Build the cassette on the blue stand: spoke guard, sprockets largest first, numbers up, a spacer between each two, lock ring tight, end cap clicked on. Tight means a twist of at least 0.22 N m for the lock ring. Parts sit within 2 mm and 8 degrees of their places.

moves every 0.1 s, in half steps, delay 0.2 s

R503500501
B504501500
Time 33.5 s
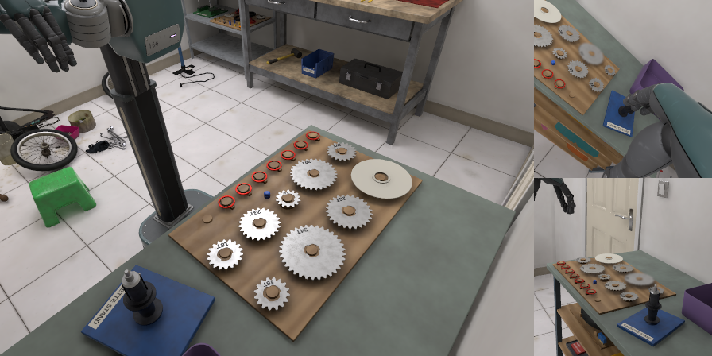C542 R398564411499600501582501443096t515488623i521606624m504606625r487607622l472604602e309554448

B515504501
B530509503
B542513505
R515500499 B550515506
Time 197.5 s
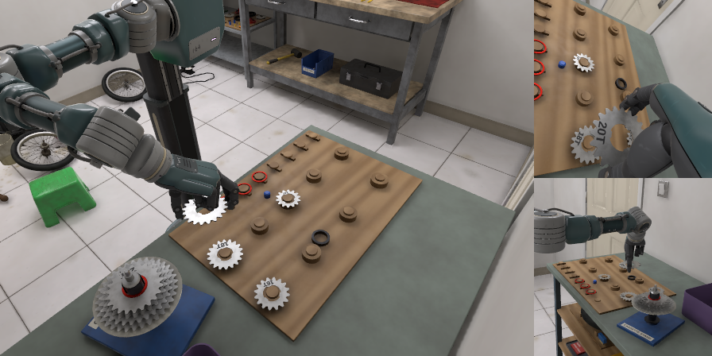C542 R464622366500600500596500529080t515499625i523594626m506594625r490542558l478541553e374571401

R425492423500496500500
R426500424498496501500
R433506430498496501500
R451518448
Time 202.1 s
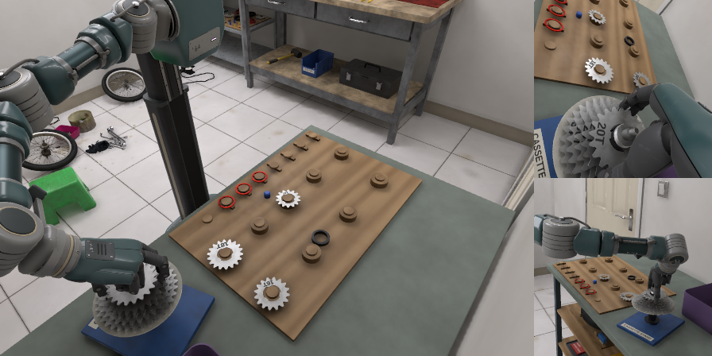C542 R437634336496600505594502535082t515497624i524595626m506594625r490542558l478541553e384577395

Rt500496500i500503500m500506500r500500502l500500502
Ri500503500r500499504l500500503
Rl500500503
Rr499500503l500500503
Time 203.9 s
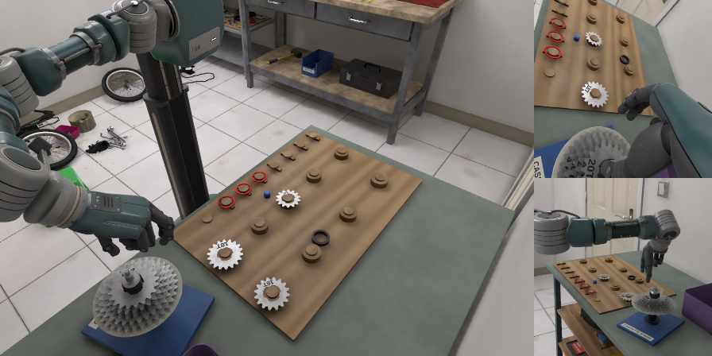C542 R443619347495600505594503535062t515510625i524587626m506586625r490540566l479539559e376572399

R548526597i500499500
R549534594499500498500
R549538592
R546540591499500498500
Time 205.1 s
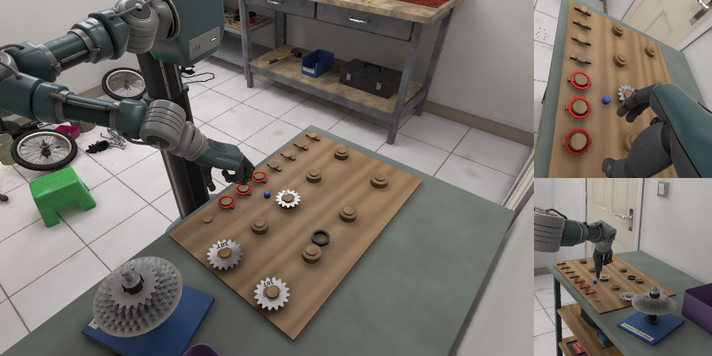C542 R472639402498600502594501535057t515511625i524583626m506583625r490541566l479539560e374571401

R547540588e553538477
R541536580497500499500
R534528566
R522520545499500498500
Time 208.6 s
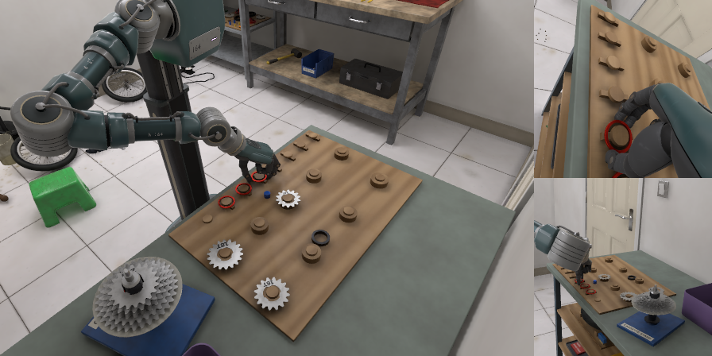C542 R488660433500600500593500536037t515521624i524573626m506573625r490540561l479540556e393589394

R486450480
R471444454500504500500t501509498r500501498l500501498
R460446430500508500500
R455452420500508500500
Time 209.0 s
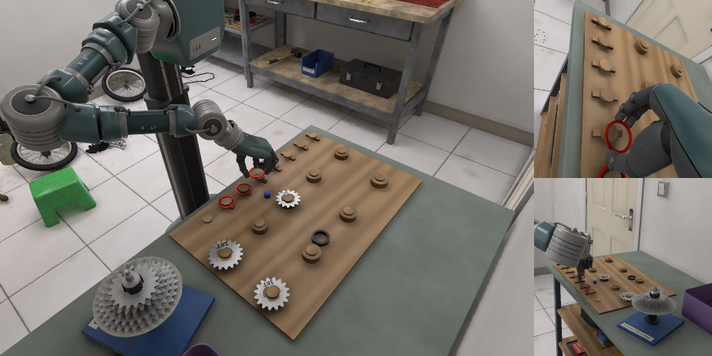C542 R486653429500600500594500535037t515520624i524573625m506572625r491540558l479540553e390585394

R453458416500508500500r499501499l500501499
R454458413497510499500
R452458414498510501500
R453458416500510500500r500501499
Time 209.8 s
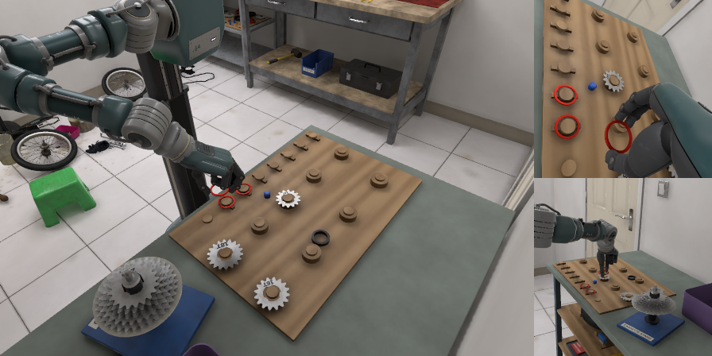C542 R467635393500600499598500521037t515520624i524573625m506572625r490542556l478542551e368567404

R453458416500510500500e485500511
R452460414498510501500
R452462414498510501500
R452464414498510501500
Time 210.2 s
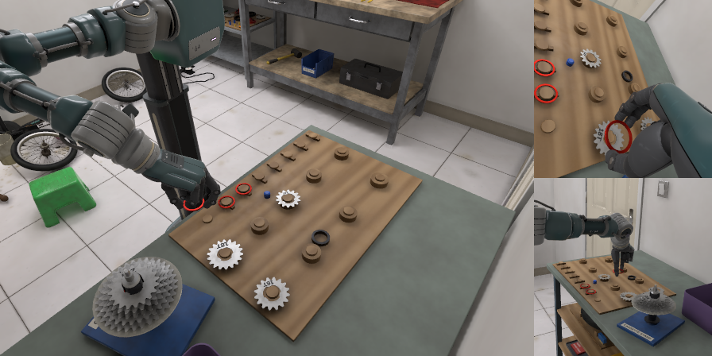C542 R458627376500600499599500515037t515520624i524573625m506572625r490543556l478542551e364565408

R451468412498510501500
R451476411498510501500
R452488410498508501500
R453498412498508501500
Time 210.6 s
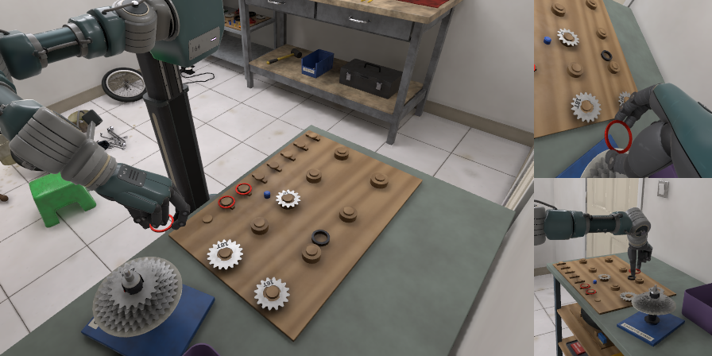C542 R447620355499600498600501507037t515520624i524573625m506572625r490543556l478542551e364565408

R461512428498506501500
R473524453498504501500t500509499
R485526478t500511498i500495499
Rt500509499
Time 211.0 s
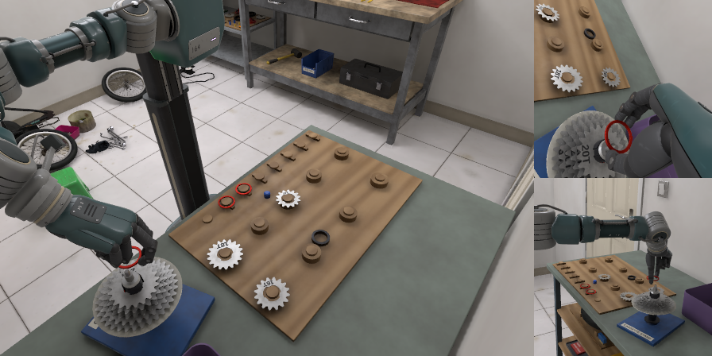C542 R438621337499600498600501502037t515520624i524573625m506572625r490543556l478542551e369568404

hold
R499498503i499496499
hold
hold
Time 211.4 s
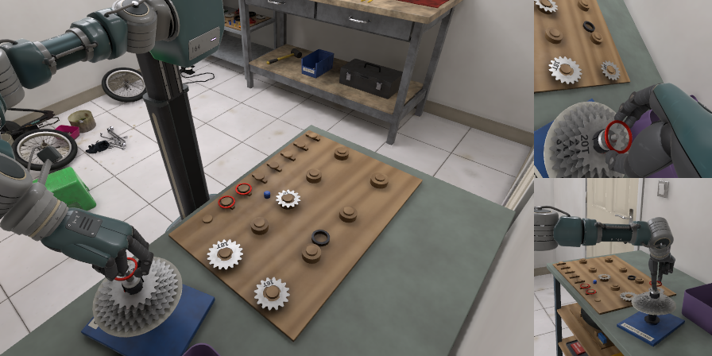C542 R436624336499600497600501502037t515520624i524572625m506572625r490543556l478542551e370569403

R502506504
R502512504
R502516504
R502518504
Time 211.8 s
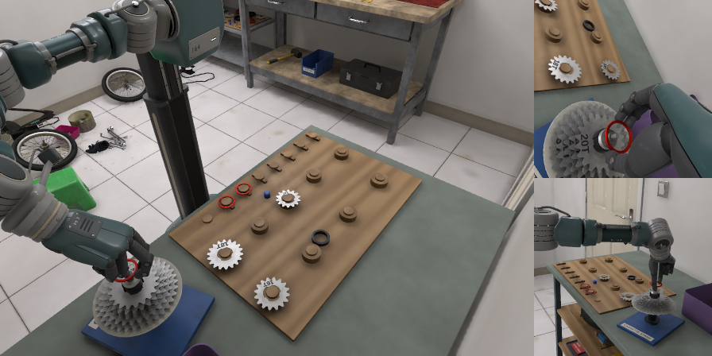C542 R437625335499600497600502501038t515520624i524572625m506572625r490543556l478542551e370569403

R502518504
R500516504
R499508503
hold
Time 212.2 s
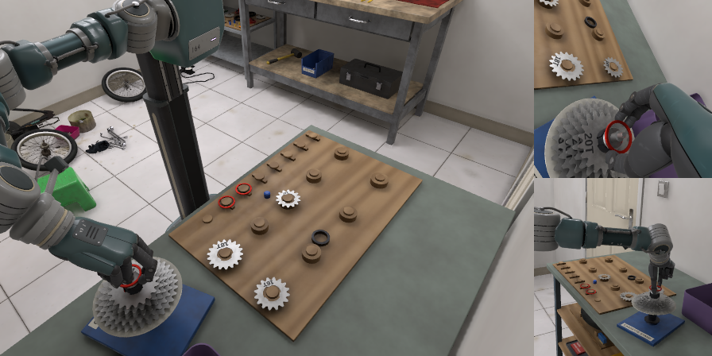C542 R437629335499600497600502501038t515520624i524572625m506572625r490543556l478542551e371569402

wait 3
R500498504
R500496504
R500496504
hold
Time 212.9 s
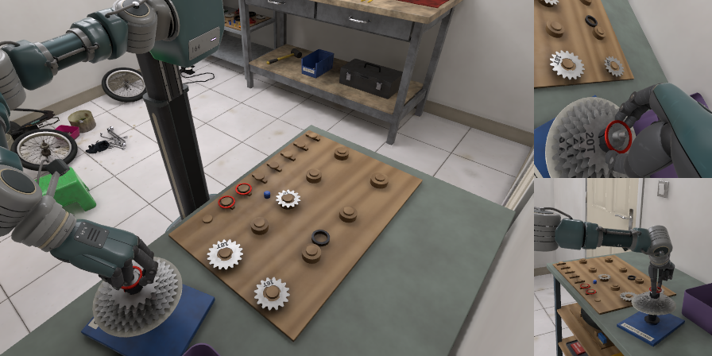C542 R437629335499600497600501502038t515520624i524572625m506572625r490543556l478542551e371569402

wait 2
R500500504
R498506505
R497510504
R499508503
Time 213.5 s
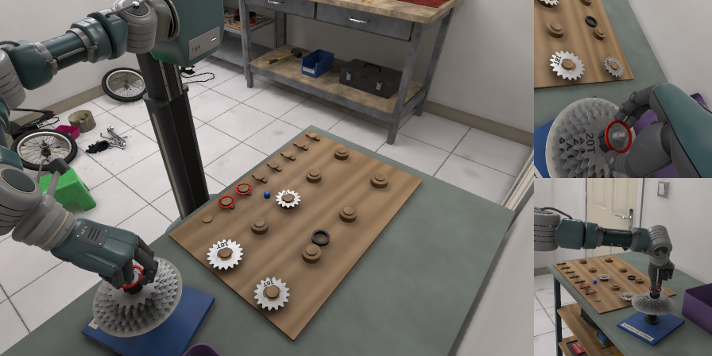C542 R437629336499600497600501502038t515520624i524572625m506572625r490543556l478542551e371569402

R500508504t502510498
R500508504
R499508503
R499506503
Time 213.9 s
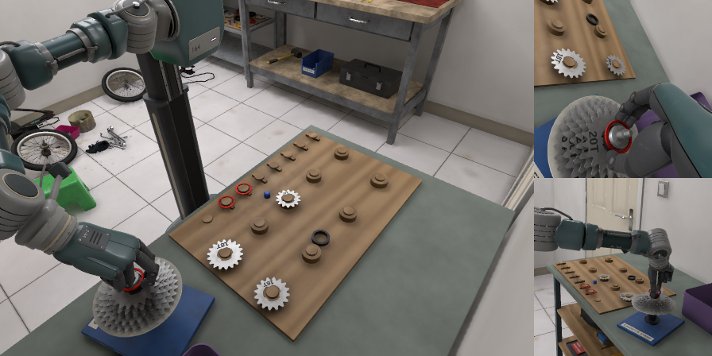C542 R437631336499600497600501501038t515520624i524573625m506572625r490543556l478542551e371569402

R500506504
Rt500509498i500495499
hold
hold
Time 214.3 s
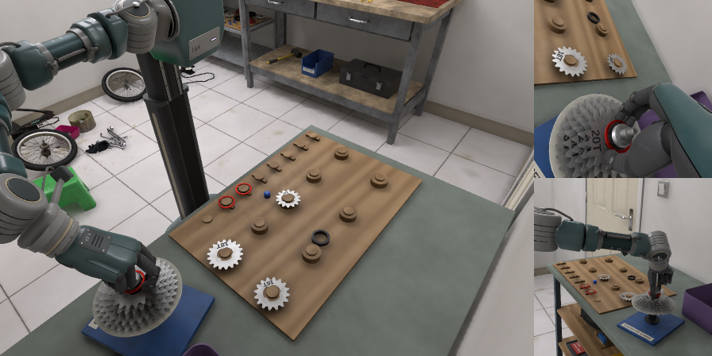C542 R437633336499600497600502502037t516521624i524573625m506572625r490543556l478542551e371570402

Rt500505500i500498500m500498500
Rt501500500i499500500m500499500
Rt501499500i500501500m500501500
Rt501499500i500502500m500502500
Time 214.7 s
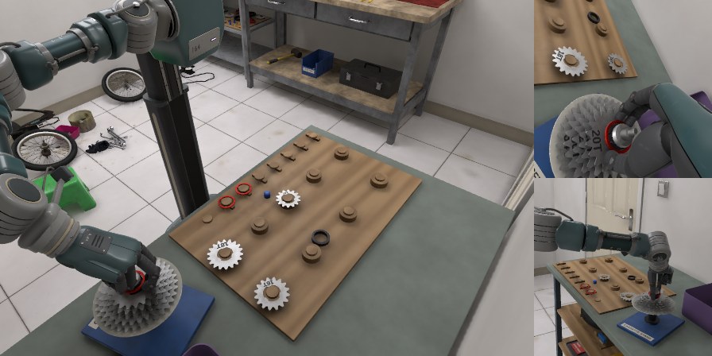C542 R437633336499600497600502502038t515520624i524573625m506573625r490543556l478542551e371570402

Rt500498500i500503500m500503500
Rt500498500i500503500m500503500
Rt500496500i500503500m500504500r500499501l500499501
Ri500503500r500497503l500500503
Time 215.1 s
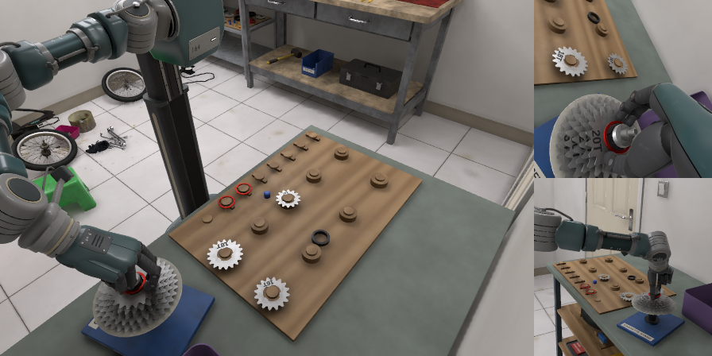C542 R437633336499600497600502502043t516518624i524576625m506575625r490543556l478542551e371570402

Rt500498500m500502500r500498506l500499504
Rl501498506
Rr500500503
Rr500500502l500500502
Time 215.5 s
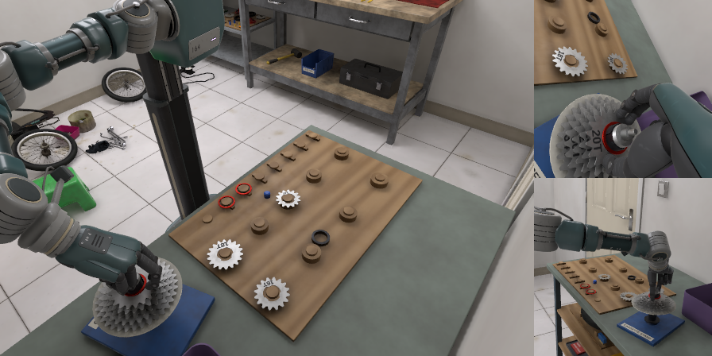C542 R437633336499600497600502502049t516515624i524579625m506579625r490540560l478541554e371570402

Rt499500500r500500502l500500502
Rr500500502
Rr500500502
R500482504t500495500i500506500m500506500r500500502
R501456506t500489500i500511500m500511500
R513434518t500484500i500515500m500516500
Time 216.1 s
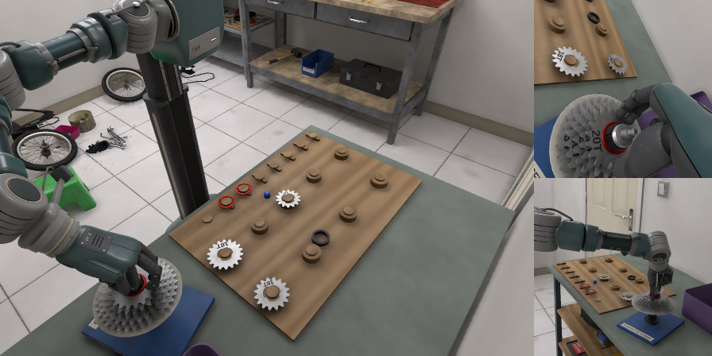C542 R437633336499600497600502502050t515514624i524579625m506579625r490540564l478539559e371570402

R534428539501500497500t500483500i500514501m500516500
R556446557m500511500
R572478572502500499500i500506500
R577512576
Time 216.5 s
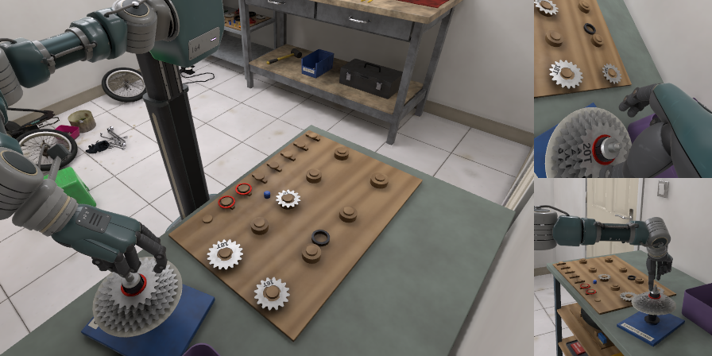C542 R440622339499600497600501501082t515498625i524595626m506595626r490540566l478540559e369568404

R575538573502500499500
R567560566503500496500
R558578556
R549588547
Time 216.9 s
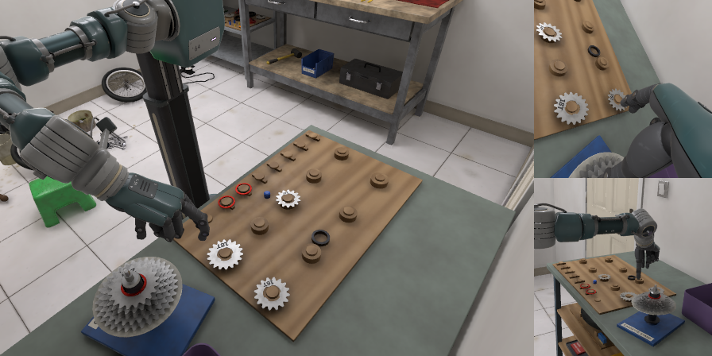C542 R454622352500600498600501501094t515493624i524601626m506601626r490540566l478540559e369568404

R543594544502500499500
R539586539
R532570534501500497500
R520544524
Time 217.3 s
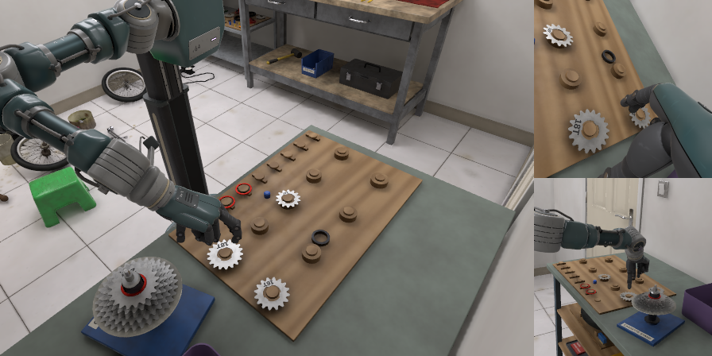C542 R467641364501600500600499501094t515493624i524601626m506601626r490540566l478540559e374571401

R508518512
hold
hold
hold
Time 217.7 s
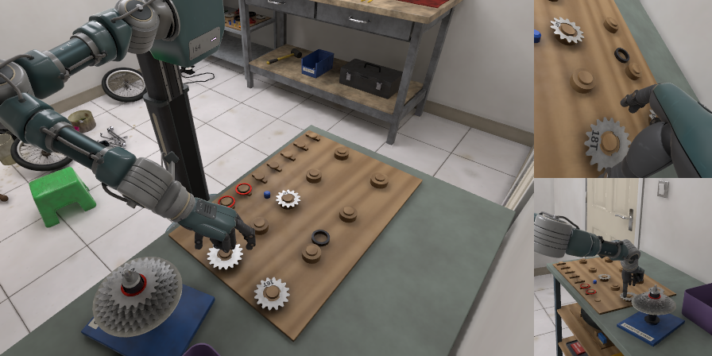C542 R471651369502600500600498502094t515493624i524601626m506601626r490540566l478540559e377575399

hold
R498516501499500503500
R496532497500502504500
R497538499
R500530500
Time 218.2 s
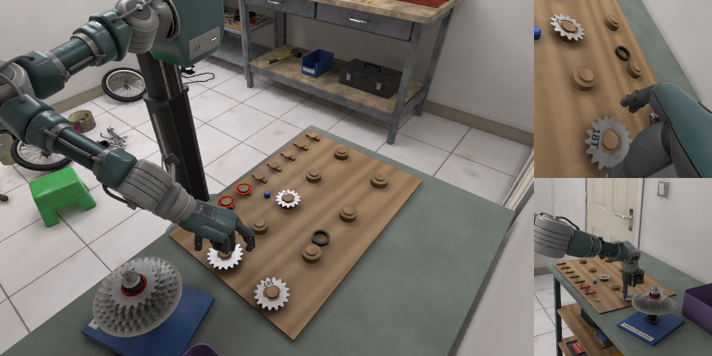C542 R471654368501600500600499501094t515493624i524601626m506601626r490540566l478540559e377575399

R499516503
hold
R499498503
hold
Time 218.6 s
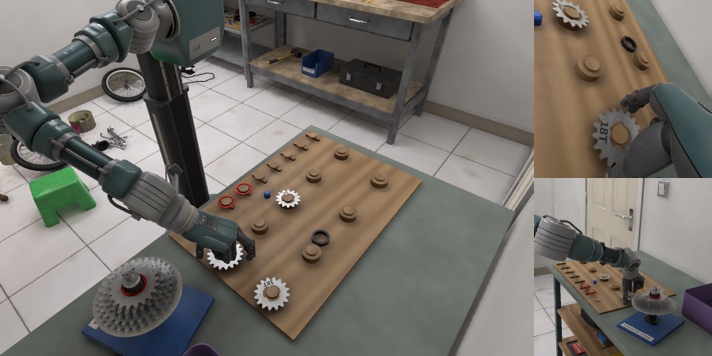C542 R470659368500600500600500501094t515493624i524601626m506601626r490540566l478540559e379577398

Rt500503500i500499500m500498500
Rt500509500i500493500m500492500
Rt500512500i500490500m500489500
Ri500490499m500490500
Ri500498500m500495500
Rt500501500i500502500m500500499
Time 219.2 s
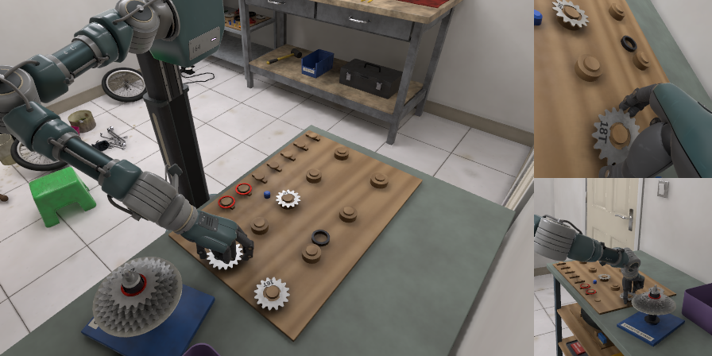C542 R470659368500600500600500501075t515503624i524592626m506592626r490540566l478540559e379577398

Rt500507500i499500500m500499499r500500499
Rt500508501i500497500m500497500r500500497l500500497
Ri500497500m500496500l501500497
Ri500497500m500495500r500500497
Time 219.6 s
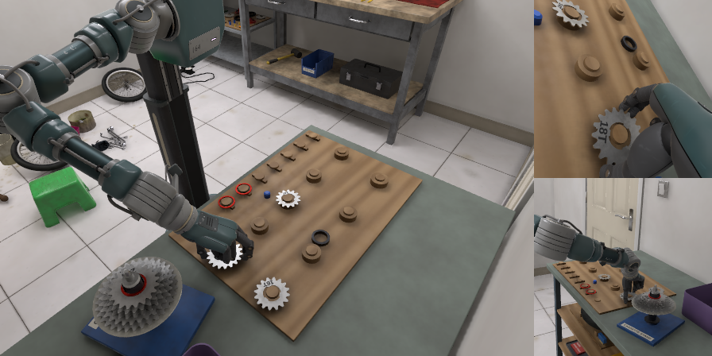C542 R470659368500600500600500501073t515504624i523592626m506592625r490540565l478540559e379577398

Rt500506500r500500497l501501498
Rl500500498
Rr500501498l500500498
hold
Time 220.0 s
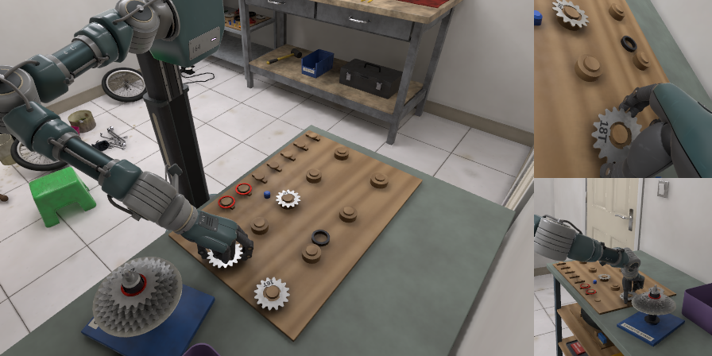C542 R470659368500600500600500501071t515505625i524591625m506590625r490540561l479540555e379577398

hold
R499474503501498502500i500497500r500501498l500501499
R495446498501496502500
R483418488501492502500t500507500i500495500l500501499
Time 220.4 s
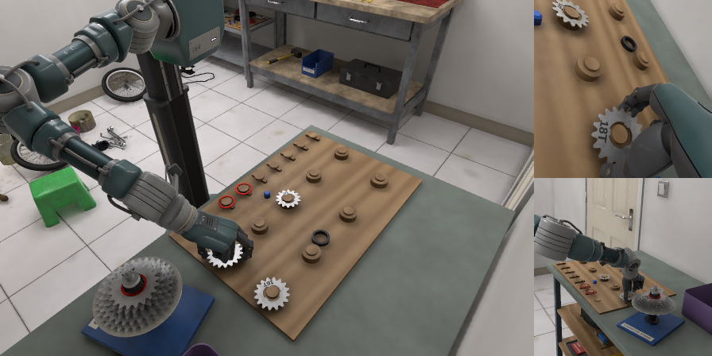C542 R470659368500600500600500501071t515505625i524592625m506590625r490541560l479540554e379577398

R469406477503488501500
R460398468503484501500
R455400462505482502500
R451408457505480502500
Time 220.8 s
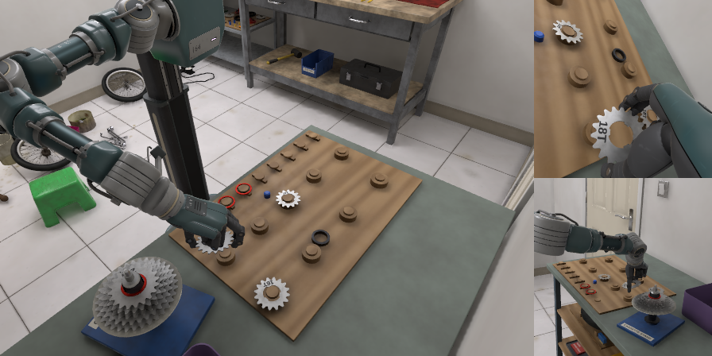C542 R466642364499600502600501507070t514506625i524591625m506588625r490541558l478541553e376573399

R443418450505480502500
R434434441504482503500
R426454433504482503500
R424480430504482503500t502506500i499495501r499501500
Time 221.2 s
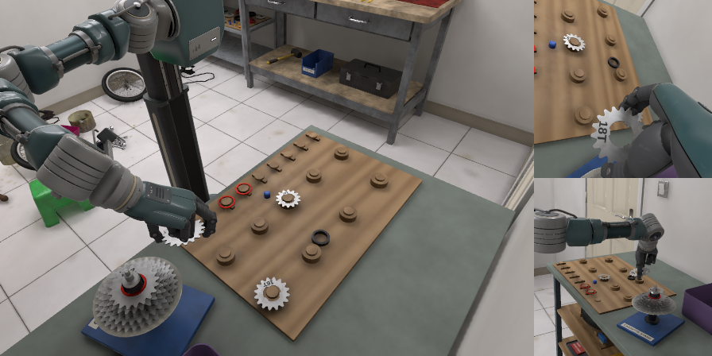C542 R455624353497600505598502521069t514506625i524591625m506588625r490541558l478541553e375571400

R427500431504486503500e549516477
R443522450504490503500e545514478
R464530471e533512486
R483522488499498503500e521510492
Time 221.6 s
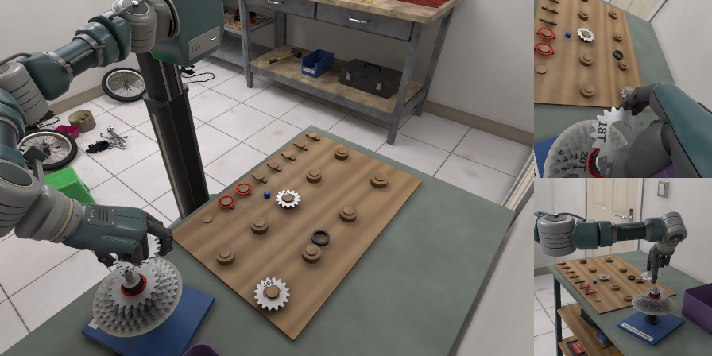C542 R442620340496600507595502531069t515506624i524592625m506588625r490542558l478541553e382574396

hold
hold
hold
R499504503503500501500
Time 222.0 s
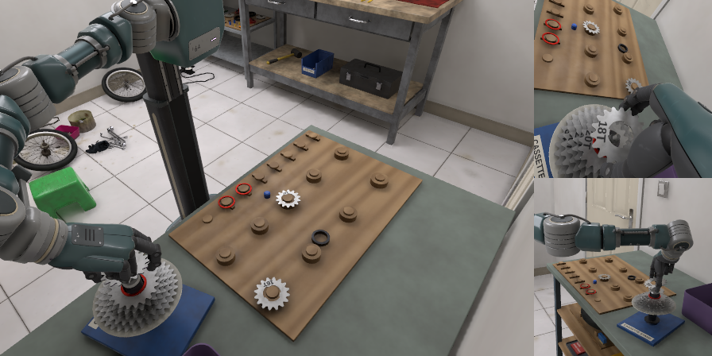C542 R437624335495600508594502534070t516506624i524592625m506588625r490542558l478541553e385575395

R499506503506500504500
R501508502507500505500
R501506502508500503500t499506500
R501504502508500503500
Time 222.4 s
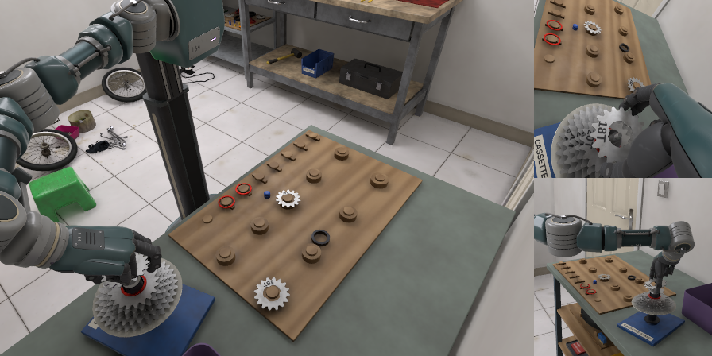C542 R436625335494599510594503534070t516506624i524592625m506588625r490542558l478541553e387576394

R499504503508500503500
R499506503507500505500
R499506503507500505500
R502504504508500503500
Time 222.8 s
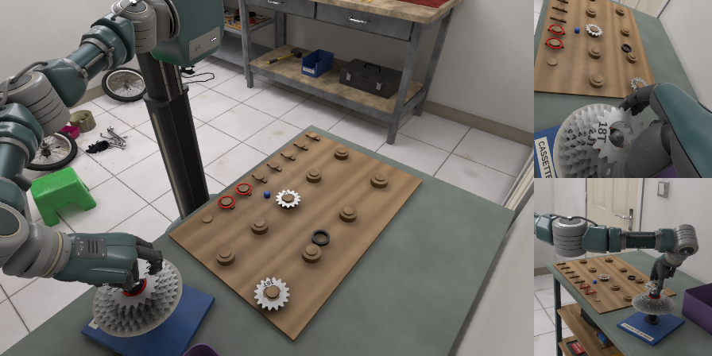C542 R436626335491598516594503534069t514506624i524592625m506588625r490542558l478541553e392577393

R502504504508500503500
R500506504506500504500
R500508504506500504500t502506500
R498510505506500504500
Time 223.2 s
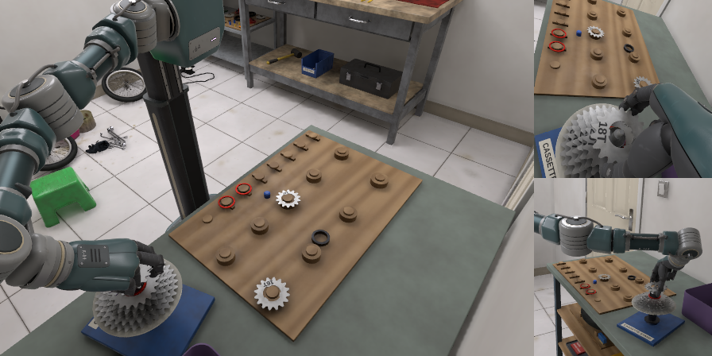C542 R437628335488597522594504534069t514506624i524592625m506588625r490542558l478541553e399578391

R501512506
R499510507
hold
R499498507500500500500
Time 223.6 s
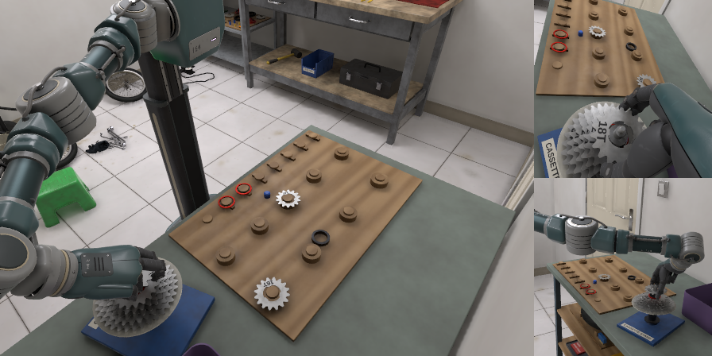C542 R437631335486596526594504534069t515506624i524592625m506588625r490542558l478541553e405579390

hold
hold
hold
hold
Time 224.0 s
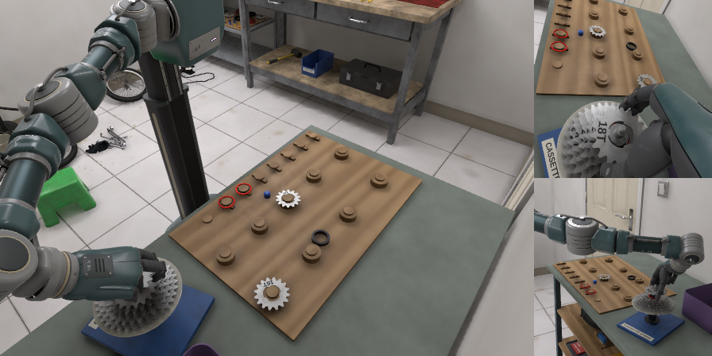C542 R437631334486596526594504534069t515506624i524592625m506588625r490542558l478541553e406579390

R496496511
hold
R498498510
hold
hold
